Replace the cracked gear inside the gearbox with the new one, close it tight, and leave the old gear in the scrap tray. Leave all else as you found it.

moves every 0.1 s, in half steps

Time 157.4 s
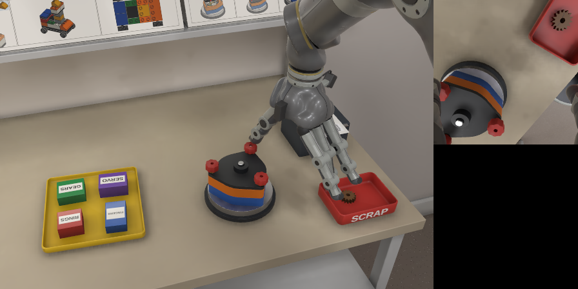C537 R537648434498600502569502428152t500404675i530623659m500590678r470625657e549527350

R478502467t500508503
R462498494
R470500506t500507502
Rt500503501
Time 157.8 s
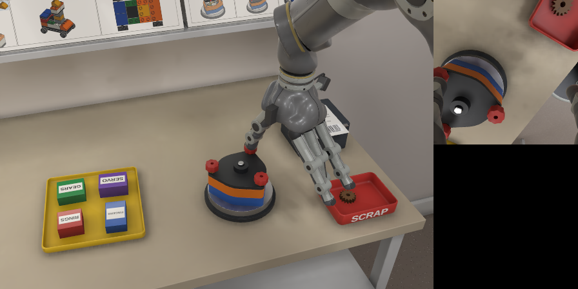C537 R532647431499600501568502427152t500412678i530623659m500590678r470625657e548526347

Rt500499500
hold
R496502496t500497499
R496486498
R494472500498494498500t500496498
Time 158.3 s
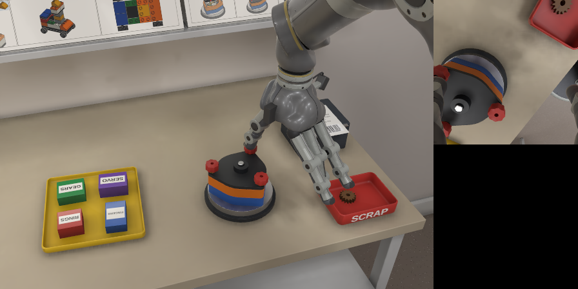C537 R531646431499600501569501427152t500411677i530623659m500590678r470625657e548526347

R492472506498476498500
R487484513498454498500t500497499
R481494521498434500500
R477496523500422500500
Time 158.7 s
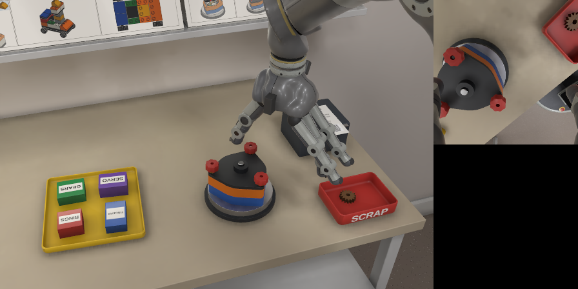C537 R528642433500600500589500454152t500407676i530623659m500590678r470625657e550526349

R477496523500420500500
R475500523500422500500
R479506521500432502500
R485508515500446502500
